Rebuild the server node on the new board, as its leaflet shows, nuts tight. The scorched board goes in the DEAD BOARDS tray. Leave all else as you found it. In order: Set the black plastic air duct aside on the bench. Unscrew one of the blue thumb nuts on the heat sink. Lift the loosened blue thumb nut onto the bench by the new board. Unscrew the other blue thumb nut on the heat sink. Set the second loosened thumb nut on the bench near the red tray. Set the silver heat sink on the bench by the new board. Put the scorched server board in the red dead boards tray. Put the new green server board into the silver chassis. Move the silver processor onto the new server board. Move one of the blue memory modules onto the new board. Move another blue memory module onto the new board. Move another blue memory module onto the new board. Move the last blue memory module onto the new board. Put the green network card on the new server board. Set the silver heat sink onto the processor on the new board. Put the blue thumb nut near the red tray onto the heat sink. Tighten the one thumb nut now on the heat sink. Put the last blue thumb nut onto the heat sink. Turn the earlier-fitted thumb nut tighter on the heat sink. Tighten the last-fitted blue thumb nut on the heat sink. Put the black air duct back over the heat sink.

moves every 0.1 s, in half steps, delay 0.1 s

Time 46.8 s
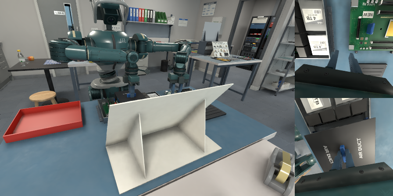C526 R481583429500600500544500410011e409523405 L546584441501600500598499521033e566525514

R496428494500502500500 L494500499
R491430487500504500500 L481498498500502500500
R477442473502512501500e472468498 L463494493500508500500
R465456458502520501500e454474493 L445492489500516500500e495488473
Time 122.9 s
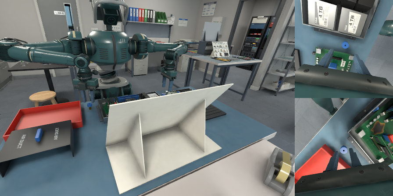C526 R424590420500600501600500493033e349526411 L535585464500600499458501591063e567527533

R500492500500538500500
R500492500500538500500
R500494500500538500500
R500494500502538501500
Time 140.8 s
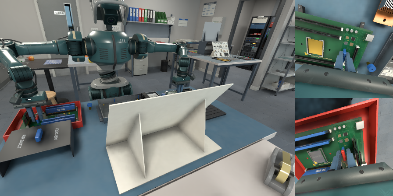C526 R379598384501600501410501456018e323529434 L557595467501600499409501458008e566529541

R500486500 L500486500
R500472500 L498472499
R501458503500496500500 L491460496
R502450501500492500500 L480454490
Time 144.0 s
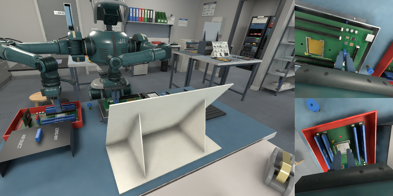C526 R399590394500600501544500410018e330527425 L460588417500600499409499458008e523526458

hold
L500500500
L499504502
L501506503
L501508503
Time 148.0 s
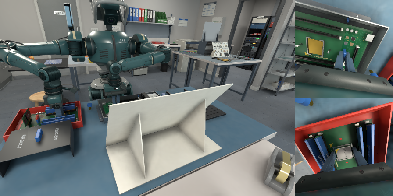C526 R399600395500600500544500410054e331530424 L460595418500600499409500458008e523530458

L500498500
hold
hold
hold
R500500500500500500492 L500500500500500500517
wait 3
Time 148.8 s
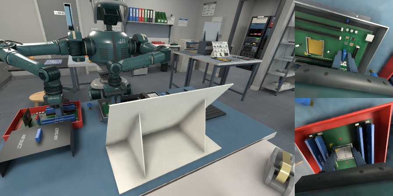C526 R399600395500600500544500410050e331530424 L460595418500600499409500458021e523530458

R500494500 L500496500
R500484500 L500486500
R500468500 L500470500
R500450500 L502454501
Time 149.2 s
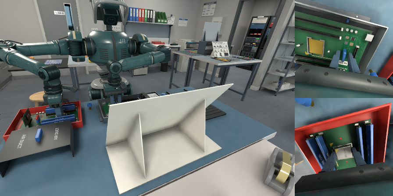C526 R399599395500600500544501410049e331530425 L460595418500600499409500458025e523529458

R504442502 L511450501
R515448505 L529456501
R531458513 L552466503
R556470523501500503500 L578478504
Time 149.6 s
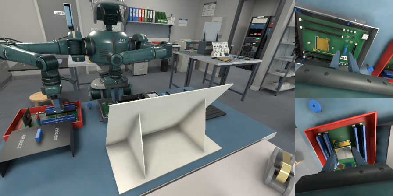C526 R400588395500600500544500410049e331527425 L462584418500600499409500458025e525524459

R576480530 L597488507
R591488537501500503500e573484446 L607496508
R598494541 L610500507
R601498545502500501500 L612502508
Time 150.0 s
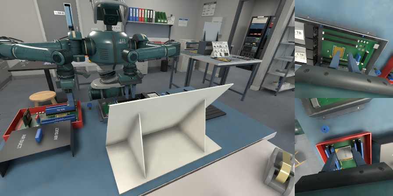C526 R415583401498600501544501410049e342525415 L482581419500600499409500458025e539523468

R599500544502500501500 L610502507
R600500542502500501500 L610502507502500501500
R600500542502500501500 L612502508
R600500542502500501500 L612502508
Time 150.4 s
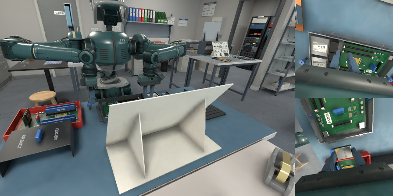C526 R436582410496600501544503410049e363524405 L506581420500600500409500458025e551524481

R600498542e611492487 L610502507e531498551
R601498544502500501500 L611502505e524494543
R597500543501500503500 L610504507
R597506543 L610508507
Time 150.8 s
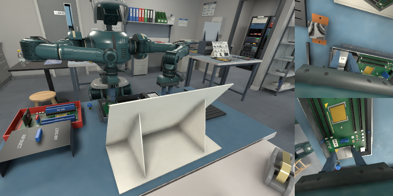C526 R458582420495600503544505410049e387523402 L530581421499600500409500458025e558524491

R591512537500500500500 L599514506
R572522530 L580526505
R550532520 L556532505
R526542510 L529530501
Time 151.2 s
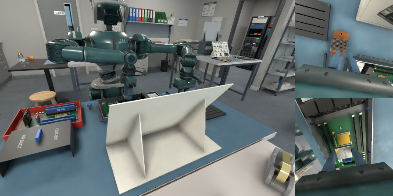C526 R475584427493600503544506410049e408525405 L550584422499600500409499458025e561526497

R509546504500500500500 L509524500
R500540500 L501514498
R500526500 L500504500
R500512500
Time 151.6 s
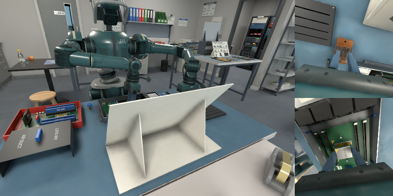C526 R480594429493600503543506410049e412530406 L555590422500600500409500458025e561528497

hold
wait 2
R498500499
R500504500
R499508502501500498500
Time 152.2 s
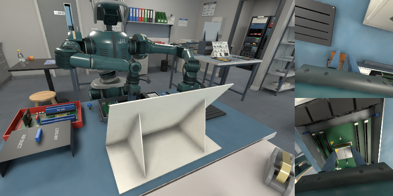C526 R480596429493600503544506410049e412530406 L555590422500600500409500458025e561528497

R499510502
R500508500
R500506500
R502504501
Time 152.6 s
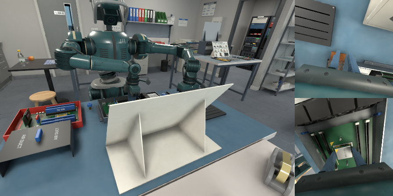C526 R480597429494600504544506410049e412531406 L555590422500600500409500458025e561528497

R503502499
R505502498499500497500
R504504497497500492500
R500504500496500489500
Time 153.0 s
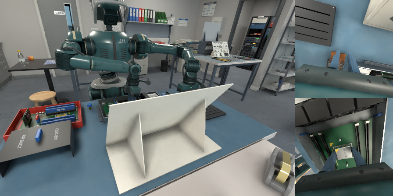C526 R481598429495600503544505410049e412532406 L555590422500600500409500458025e561528497

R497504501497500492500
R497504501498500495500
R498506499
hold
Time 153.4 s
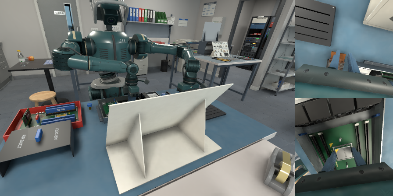C526 R481598429501600501544500410049e409532405 L555590422500600500409500458025e561528497

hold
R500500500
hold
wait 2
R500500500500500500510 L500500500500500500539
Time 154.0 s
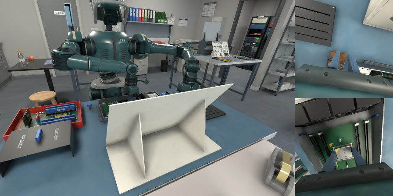C526 R481598429501600501544500410049e409532405 L555590422500600500409500458025e561528497

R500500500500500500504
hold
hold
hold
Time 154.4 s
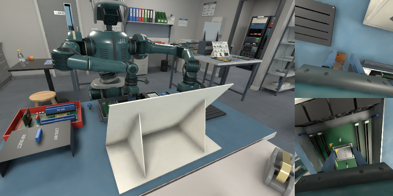C526 R481599429501600501544500410053e409532405 L555590422500600500409500458048e561528497

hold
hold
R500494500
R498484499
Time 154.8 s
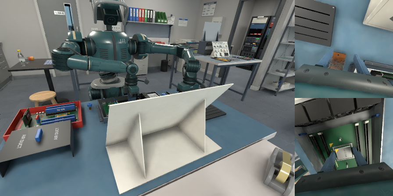C526 R481598429501600501544500410053e409532405 L555590422500600500409500458064e561528497

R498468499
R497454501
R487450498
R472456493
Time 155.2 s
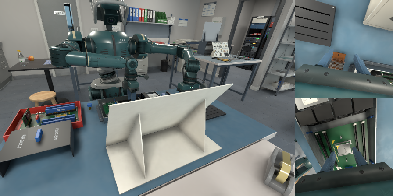C526 R480591429501600501544500410053e408529405 L555590422500600500409500458064e561528497

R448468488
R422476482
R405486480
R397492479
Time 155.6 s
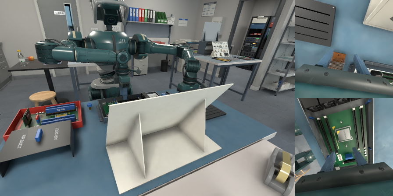C526 R470585427501600501544500410053e397525402 L555590422500600500409500458064e561528497

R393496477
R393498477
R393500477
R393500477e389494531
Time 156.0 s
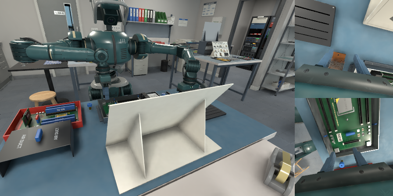C526 R444583422502600501544500410053e373525403 L555590422500600500409500458064e561528497

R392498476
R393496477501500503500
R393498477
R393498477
